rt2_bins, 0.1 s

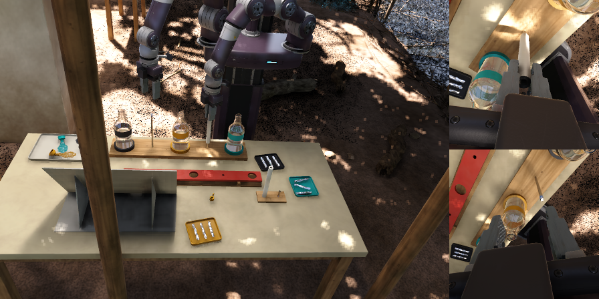R 324 -435 331, 0 1 -100, -69 -73 -1, 55. L 278 -189 200, 0 0 -100, -87 -50 0, 16. Base. Camera 1590 -309 1071, -77 12 -62, 7 99 10

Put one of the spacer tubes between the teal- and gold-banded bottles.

0 128 128 128 128 128 128 106 128 128 121 128 128 128 255 128 128 128
